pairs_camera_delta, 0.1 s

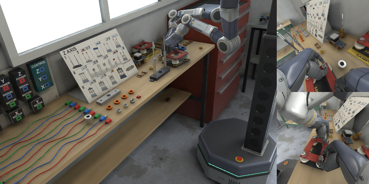R 253 -295 1654, 41 91 8, -76 38 -52, 11, tips 15 28 124, 15 65 126, 6 43 72, -10 41 65, -22 40 58. L 180 -255 1594, -11 69 71, 81 -36 47, 10, tips 15 -29 124, 15 -65 125, 6 -43 73, -10 -41 63, -21 -39 59. Base. Camera 698, -8 -85 -51

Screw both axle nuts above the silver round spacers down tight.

R: position x=+0 y=+0 z=+0 rotation rx=+0.0 ry=+0.1 rz=+0.1 grip=-7 thumb thumb_x=+0 thumb_y=+5 thumb_z=+0 index index_x=+0 index_y=-6 index_z=+0 middle middle_x=+0 middle_y=+1 middle_z=+3 ring ring_x=+0 ring_y=+0 ring_z=+1 little little_x=+1 little_y=+0 little_z=+1 | L: position x=+0 y=+1 z=+0 rotation rx=-0.1 ry=-0.4 rz=-0.3 grip=-5 thumb thumb_x=+0 thumb_y=-4 thumb_z=+0 index index_x=+0 index_y=+4 index_z=+0 middle middle_x=+0 middle_y=-1 middle_z=+1 ring ring_x=+0 ring_y=+0 ring_z=+3 little little_x=+0 little_y=+0 little_z=+1 | base forward=+0 left=+0 turn_left=+0.0
